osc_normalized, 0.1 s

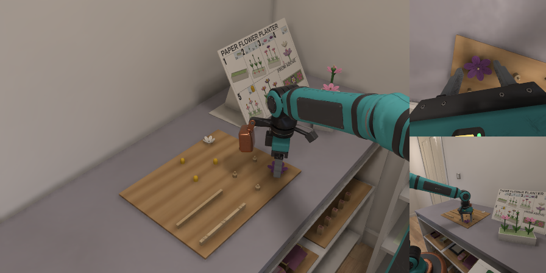R 533 -42 35, 0 0 -100, -78 63 0, 67. Camera -219 568 819, 73 -36 -58, -45 -89 -1

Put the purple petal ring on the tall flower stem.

[0.000, 0.000, 0.000, 0.000, 0.002, 0.014, 0.11]
